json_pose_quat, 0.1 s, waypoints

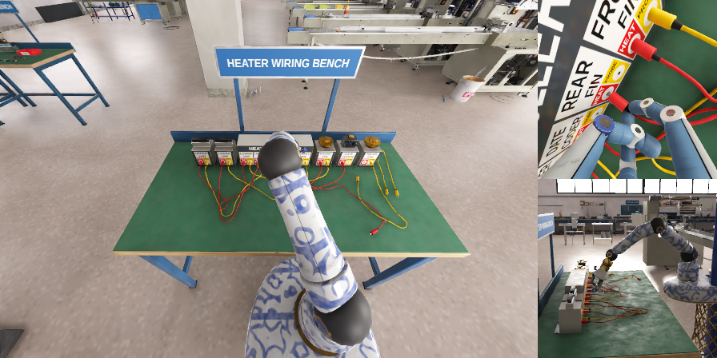R 692 61 46, 48 -3 -88, -88 2 -48, 17, tips 0 28 102, 9 6 144, -8 6 144. Base. Head 0 49. Camera 18 151 712, 66 0 -75, 0 -100 0
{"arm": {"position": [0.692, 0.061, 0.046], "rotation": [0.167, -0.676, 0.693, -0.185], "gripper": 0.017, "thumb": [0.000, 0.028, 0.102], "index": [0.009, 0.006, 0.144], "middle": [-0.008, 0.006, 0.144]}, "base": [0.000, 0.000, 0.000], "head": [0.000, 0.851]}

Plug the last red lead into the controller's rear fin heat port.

{"arm": {"position": [0.694, 0.061, 0.046], "rotation": [0.169, -0.679, 0.690, -0.185], "gripper": 0.001, "thumb": [0.000, 0.029, 0.102], "index": [0.003, 0.005, 0.142], "middle": [-0.002, 0.004, 0.141]}, "head": [0.010, 0.854]}
